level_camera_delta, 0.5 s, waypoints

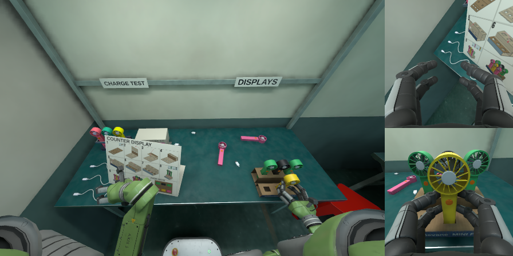R 475 665 260, -1 23 97, 100 0 1, 23, tips 19 -19 146, 18 20 146, -18 20 146, -18 -19 146. L -344 561 203, -77 58 27, 60 53 60, 45, tips 18 30 147, 18 -31 147, -18 -31 147, -18 31 147. Base. Camera 772, 0 70 71, 100 0 0

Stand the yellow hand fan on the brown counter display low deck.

R500501499500500500503t500499500i500502501m500501500r500499500 L500500500t500500500i500500500m500500500r500500500 B500500500
